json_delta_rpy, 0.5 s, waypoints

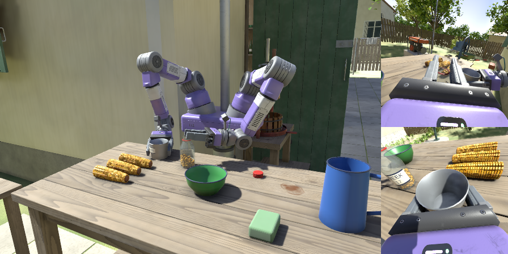R 478 -107 830, 86 38 -33, 41 -91 0, 81. L 494 55 932, 62 -76 18, -77 -64 0, 29. Camera 1402 572 1252, -84 -47 -27, -48 88 -4

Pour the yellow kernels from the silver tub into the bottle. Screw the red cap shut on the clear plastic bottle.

{"right": {"position": {"x": 0.0, "y": 0.0, "z": 0.1}, "grip": 1.00}, "left": {"position": {"x": 0.0, "y": -0.1, "z": 0.0}, "grip": 0.66}}
